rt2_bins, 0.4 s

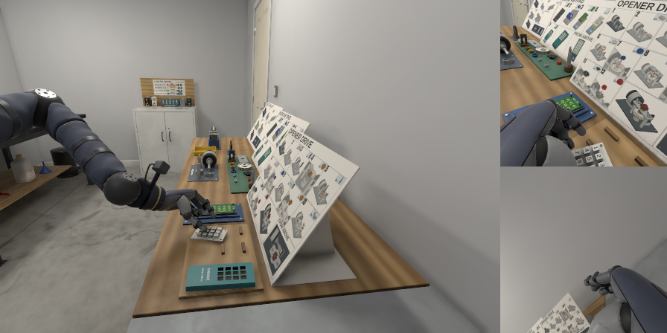R 434 -92 347, 5 100 6, 100 -5 4, 96, tips 15 -12 123, 21 106 124, 4 106 125, -13 107 122, -28 104 102. L 477 533 58, 71 -7 -70, -14 -99 -4, 30, tips 15 -16 124, 15 -78 125, 7 -44 74, -10 -40 66, -21 -39 60. Camera 629 -12 409, -7 94 -34, 100 8 2

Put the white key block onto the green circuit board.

0 128 128 128 128 128 128 0 128 128 128 128 128 128 128 128 128 128 128 128 128 128 128 128 128 111 128 128 126 176 128 128 128 128 128 128 128 128 128 128 128 128 128 128 128
